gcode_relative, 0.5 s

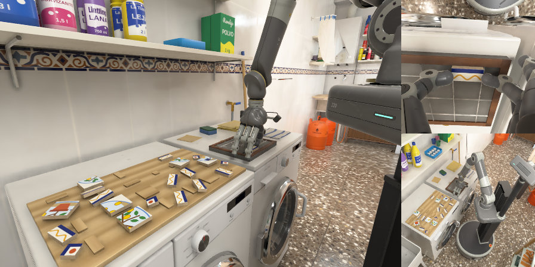R 244 -422 36, 1 -2 -100, 63 78 -1, 46, tips 0 -37 160, 30 95 176, 0 32 160, -30 95 176. Base. Camera 425 402 324, 5 -96 -27, -100 -4 -1

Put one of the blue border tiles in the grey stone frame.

G91 G1 X0.1 Y0.4 Z-2.9 A-0.3 B0.1 C-0.4 S30.8
